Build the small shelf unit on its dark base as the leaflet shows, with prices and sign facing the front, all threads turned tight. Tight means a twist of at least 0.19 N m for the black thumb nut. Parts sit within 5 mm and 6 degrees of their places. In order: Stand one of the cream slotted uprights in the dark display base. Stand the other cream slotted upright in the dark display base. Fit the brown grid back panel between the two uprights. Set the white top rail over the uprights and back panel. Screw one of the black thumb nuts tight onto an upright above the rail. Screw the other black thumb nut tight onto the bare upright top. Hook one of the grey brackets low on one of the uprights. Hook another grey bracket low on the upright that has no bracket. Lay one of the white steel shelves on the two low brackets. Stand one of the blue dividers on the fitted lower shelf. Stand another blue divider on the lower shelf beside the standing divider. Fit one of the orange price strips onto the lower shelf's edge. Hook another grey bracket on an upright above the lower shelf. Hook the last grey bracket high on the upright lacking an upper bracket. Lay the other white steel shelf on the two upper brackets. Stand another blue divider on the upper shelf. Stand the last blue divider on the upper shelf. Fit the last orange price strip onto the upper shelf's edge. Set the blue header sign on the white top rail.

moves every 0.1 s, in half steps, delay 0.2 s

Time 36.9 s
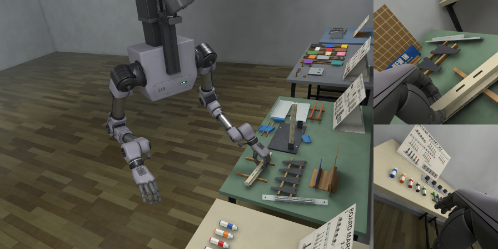C529 R439717487504596472559475423096t515488623i526605624m505606625r484606622l460602603e386684590 L580766585500600500424500565014t515469624i522439624m505440625r488441621l470442609e514686659

L500478500
L502470500
L502468500
L500472498
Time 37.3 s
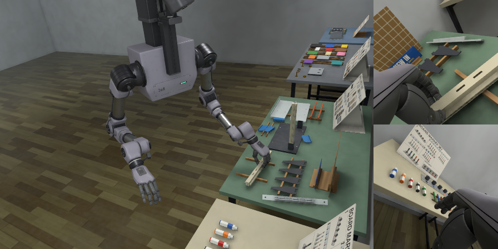C529 R439717487504596472559475423096t515488623i526605624m505606625r484606622l460602603e386684590 L580763585500600500424500565014t515469624i522439625m505440625r488441621l470442609e514685660

L498482498
hold
hold
hold
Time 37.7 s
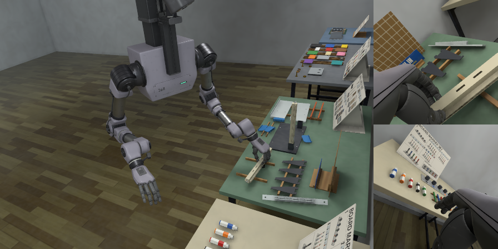C529 R439717487504596472559475423096t515488623i526605624m505606625r484606622l460602603e386684590 L580758585500600500424500565014t515469624i522439625m505440625r488441621l470442609e515684662

hold
L501490508504504498500
L501482518510510499500
L500474528518516499500
L498468532524520500500
L497464536528522500500
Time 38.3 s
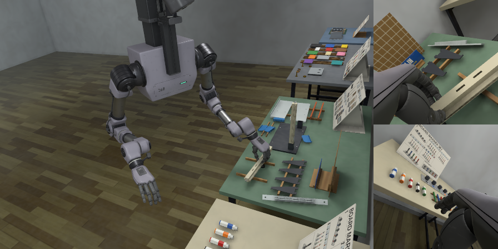C529 R439717487504596472559475423096t515488623i526605624m505606625r484606622l460602603e386684590 L580757587501600503426498567014t515469624i522439625m505440625r488441621l470442609e516683664

L495466540530524500500
L497472540528524498500
L495476540530524498500
L497480540532524498500
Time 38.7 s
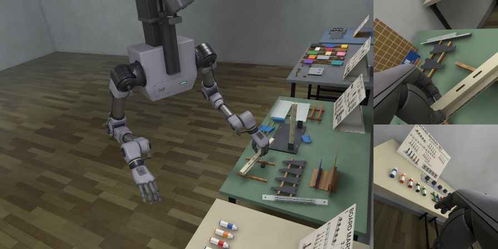C529 R439717487504596472559475423096t515488623i526605624m505606625r484606622l460602603e386684590 L580750596503597522437485576014t515469624i522439625m505440625r488441621l470442609e520679670

L497484538530522498500
L497488540530522498500
L497494544532522500500
L497496542532522500500
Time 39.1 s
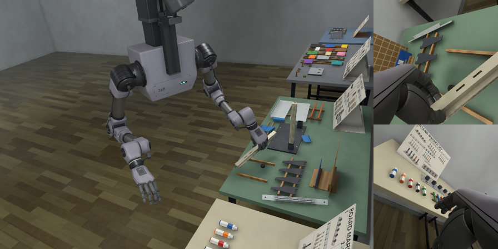C529 R439717487504596472559475423096t515488623i526605624m505606625r484606622l460602603e386684590 L579745605511590541451469581014t515469624i522439625m505440625r488441621l470442609e522677673

L497498542532522500500
L495500542532522500500t501471488i499515494r500503499
L497500542532522500500
L497498540530522500500
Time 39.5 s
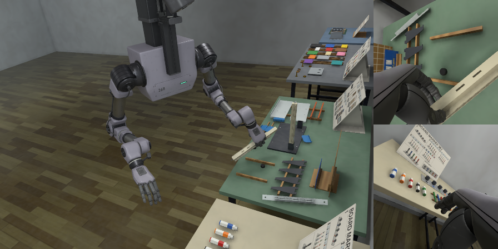C529 R439717487504596472559475423096t515488623i526605624m505606625r484606622l460602603e386684590 L579744615520579559464450579014t515469624i522439625m505440625r488441621l470442609e522677673

L497498536528520500500
L498496528522516502500
L499496518516510501500
L501496510508506501500
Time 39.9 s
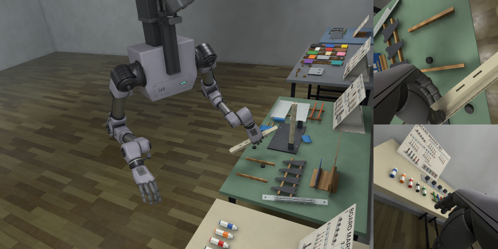C529 R439717487504596472559475423096t515488623i526605624m505606625r484606622l460602603e386684590 L579744624530564571476434571014t515469624i522439625m505440625r488441621l470442609e518677672

hold
hold
hold
B500501500
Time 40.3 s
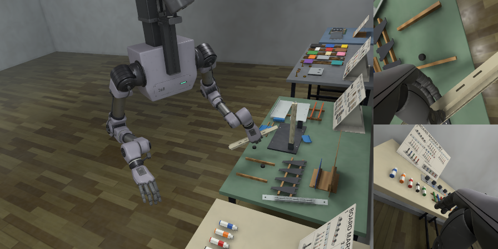C529 R439717487504596472559475423096t515488623i526605624m505606625r484606622l460602603e386684590 L579743627534559573480429567014t515469624i522439625m505440625r488441621l470442609e518677672

B498507500
B496518500
B494532500
B492544500
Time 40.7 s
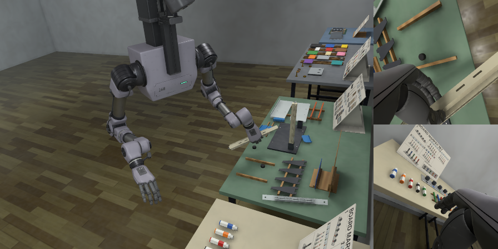C529 R440717488504596472559475423096t515488623i526605624m505606625r484606622l460602603e387684591 L580743627533560573480429567014t515469624i522439625m505440625r488441621l470442609e518677673

B490553500
B489560500
B489563500
L502498500 B489561500
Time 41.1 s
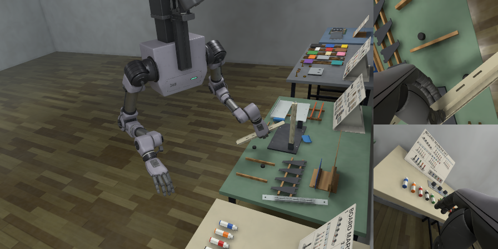C529 R455717501504596472559475423096t515488623i526605624m505606625r484606622l460602603e400684602 L595743641533559573480429567014t515469624i522439625m505440625r488441621l470442609e531678684

B489558501
B491552501
B492544500
B494532500
